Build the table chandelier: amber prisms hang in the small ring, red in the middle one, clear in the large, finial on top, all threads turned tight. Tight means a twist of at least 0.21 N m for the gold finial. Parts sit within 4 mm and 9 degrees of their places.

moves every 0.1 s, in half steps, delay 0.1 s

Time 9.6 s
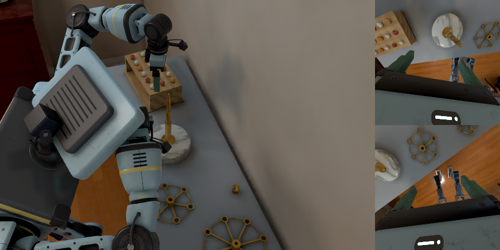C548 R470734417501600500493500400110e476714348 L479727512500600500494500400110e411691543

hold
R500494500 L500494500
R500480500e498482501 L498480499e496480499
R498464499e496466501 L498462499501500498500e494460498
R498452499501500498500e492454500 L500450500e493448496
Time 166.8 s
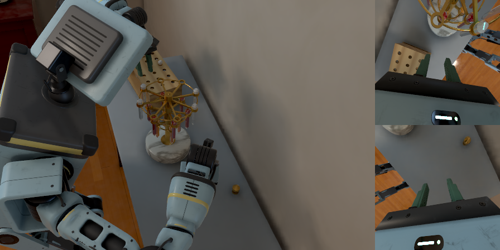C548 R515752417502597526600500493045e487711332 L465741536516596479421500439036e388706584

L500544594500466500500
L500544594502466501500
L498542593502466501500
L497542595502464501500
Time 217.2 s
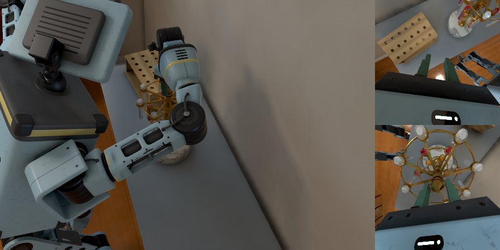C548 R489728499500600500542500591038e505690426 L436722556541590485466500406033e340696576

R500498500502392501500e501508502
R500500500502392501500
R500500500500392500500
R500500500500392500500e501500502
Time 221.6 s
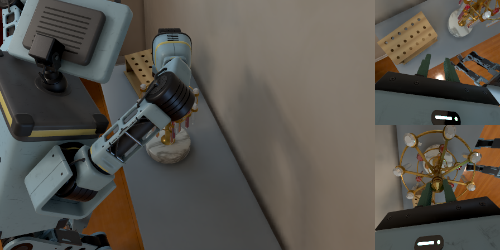C548 R489728499500600501422500437027e492663423 L436722556541590485466500406033e340696576

R500502500498546499500
hold
hold
R500502500498500499511
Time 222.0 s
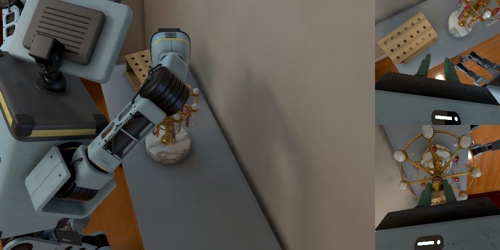C548 R489728499500600501407500464027e489659423 L436722556541590485466500406033e340696576

hold
hold
R502500501499498502500
R500500500499494502500
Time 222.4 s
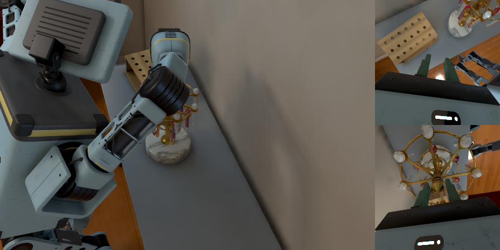C548 R489728499500600500407500464038e489659424 L436722556541590485466500406033e340696576

R500500500500458500500
R500498500502416501500
R500500500502398501500e535540494
R500500500500394500500
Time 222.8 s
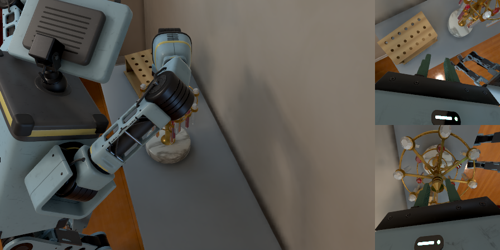C548 R489728499500600500429500429038e492662423 L435722556541590485466500406033e340696576

R500500500500394500500
R500500500500396500500e517524499
R500500500500394500500
R500500500499392502500e514524502
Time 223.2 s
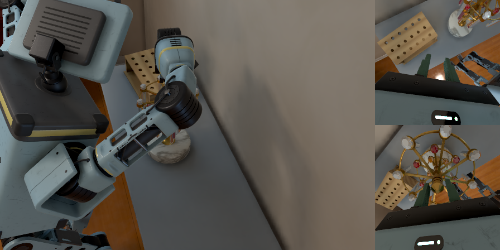C548 R489728499500600500502500400038e497670423 L436722556541590485466500406033e340697576

R500502500499392502500
R500500500502394501500e510518501
R500500500500394500500
R500498500500394500500
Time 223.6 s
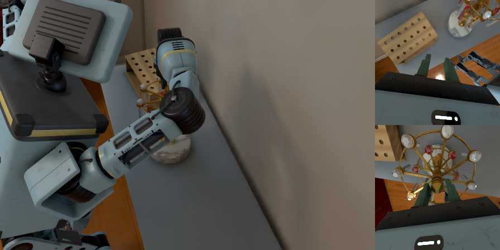C548 R489728499500600500575500434038e500675423 L436722556541590485466500406033e340696576

R500500500500396500500e510522503
R500502500500398500500e504510499
R500500500499398502500e502506501
R500498500499394502500
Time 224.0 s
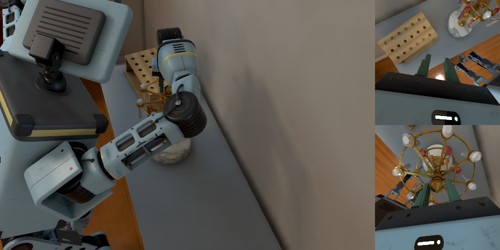C548 R489728499500600500600500506038e502679423 L436722556541590485466500406033e340696576

R500500500502392501500e507518504
R500502500502394501500
R500500500500394500500e505518504
R500500500500394500500
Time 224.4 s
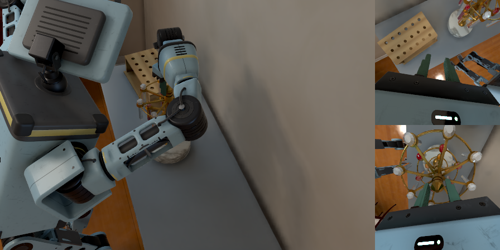C548 R489728499500600500564500577038e504683424 L436722556541590485466500406033e340696576

R499500502500394500500e503514503
R500500500500394500500
R500500500502394501500
R500502500500394500500e503516503
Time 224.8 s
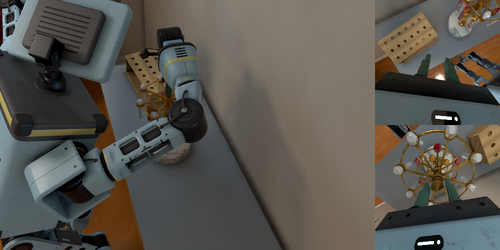C548 R489728499500600500488500599038e504687425 L436722556541590485466500406033e340696576

R500500500500394500500
R500498500500394500500e501508504
R500500500502394501500
R500500500501396502500
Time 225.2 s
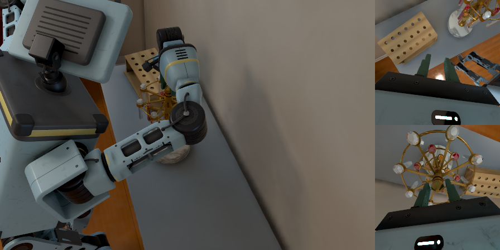C548 R489728499500600500420500559038e505690426 L436722556541590485466500406033e340696576

R500500500500430500500e501508504
R500500500500474500500
R500500500500496500500
R500502500500500500461
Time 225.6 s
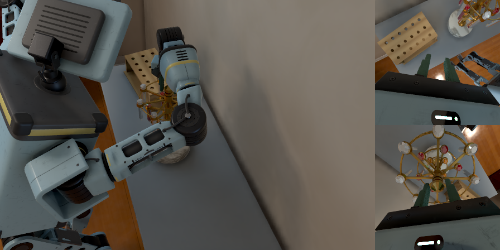C548 R489728499500600500402500522038e506692426 L436722556541590485466500406033e340696576

hold
hold
hold
R500500500500504500500
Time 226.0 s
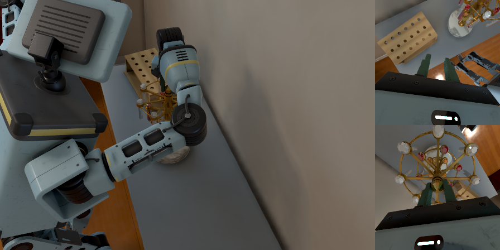C548 R489728499500600500402500521027e506692426 L436722556541590485466500406033e340696576

R500500500500538500500
R500500500500582500500e497486497 Le500502500
R500500500498604499500
R500500500498610499500
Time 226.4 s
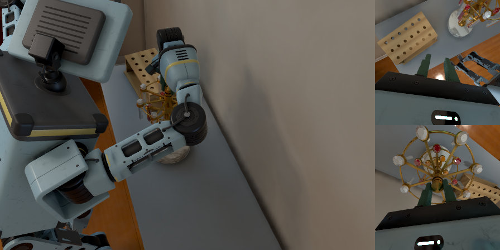C548 R489728499500600500413500550027e505691426 L436722556541590485466500406033e340696576

R502500501498610499500e496484499
R502500501498608499500
R502500501499610498500e495480496
R502500501498610499500
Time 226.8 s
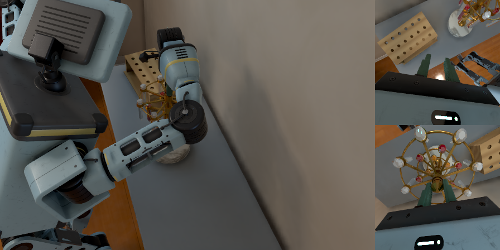C548 R489728499500600501489499599027e505688425 L436722556541590485466500406033e340696576

R500500500498608499500e494482498
R500500500498608499500
R500500500498610499500e492478498
R501500498498610499500
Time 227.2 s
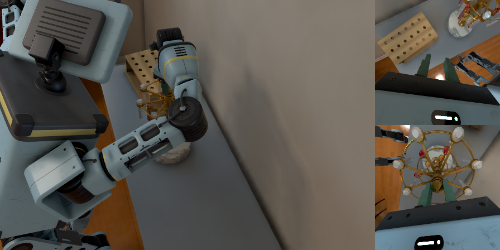C548 R489728499500600501566499575027e504684424 L436722556541590485466500406033e340696576

R501500498498610501500e491478502
R501500498498610501500
R500500500498610501500
R500500500498608501500e489478501
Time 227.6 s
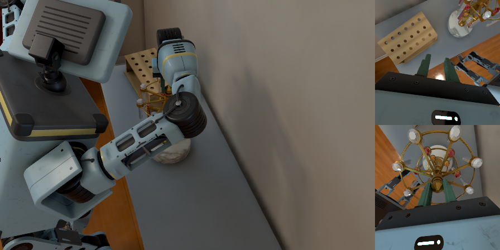C548 R489728499500600501600500501027e502679423 L435722556541590485466500406033e340696576

R500500500498610501500
R501500498498610499500e488476499
R501502498498608499500
R500502500498608499500e485476500
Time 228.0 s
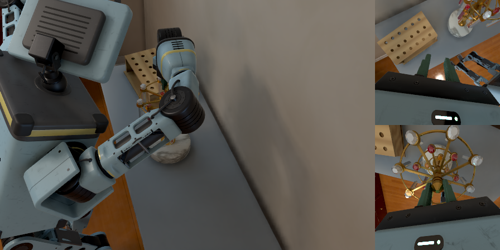C548 R489728499500600500568500426027e500674423 L436722556541590485466500406033e340696576

R500502500498610499500
R500502500498610499500e483474501
R500502500498608499500
R501502498498608499500e479470502
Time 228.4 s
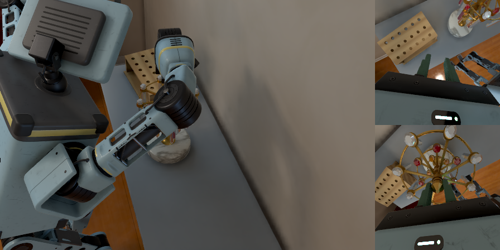C548 R489728499500600501491501400027e497669422 L436722556541590485466500406033e340696576

R500502500498610499500
R500502500496610499500
R500502500496610499500e475474507
R500502500498606499500
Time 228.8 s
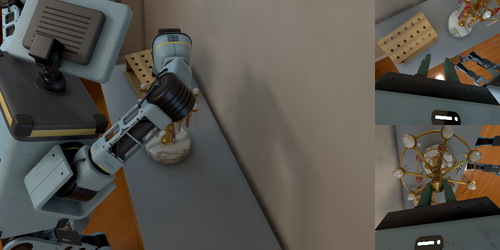C548 R489728499500600501426500432027e493663423 L435722556541590485466500406033e340696576

R500502500498572499500
R500502500498528499500
hold
hold
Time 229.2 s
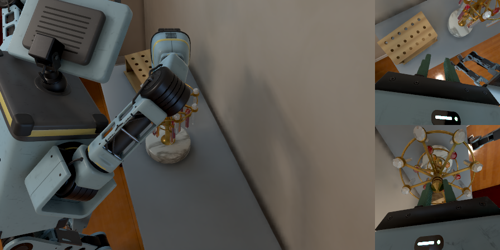C548 R489728499500600500402500479027e489659423 L436722556541590485466500406033e340696576

R502502501500498500512
hold
hold
hold
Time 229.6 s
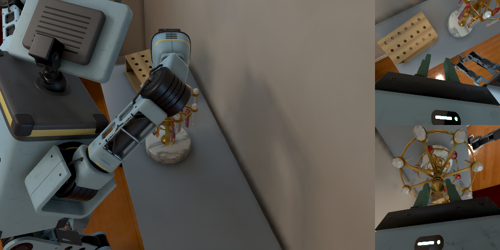C548 R489729499500600500402500479039e489660423 L436722556541590485466500406033e340696576

R498498499500498500500
R498500499500466500500e504504499
R500500500500424500500
R500500500499402502500e521524498
R502500501499398502500
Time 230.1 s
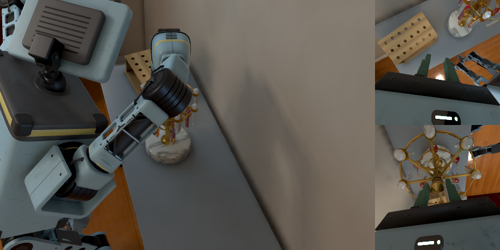C548 R489728499500600500412500452039e491661423 L435722556541590485466500406033e340696576

R500500500500398500500
R500500500502398501500e518524497
R500500500502398501500
R500500500500400500500
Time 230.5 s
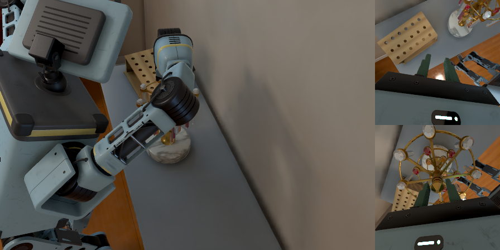C548 R489728499500600500472500404039e496667423 L436722556541590485466500406033e340696576

R500500500500400500500e514522502
R500500500499398502500
R500500500499398502500e512522501
R500500500500398500500
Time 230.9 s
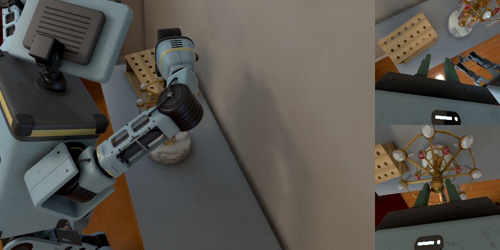C548 R489728499500600500547500412039e499673423 L436722556541590485466500406033e340696576

R500500500500398500500e509520505
R500502500500398500500
R500500500502398501500e508516502
R500500500502400501500
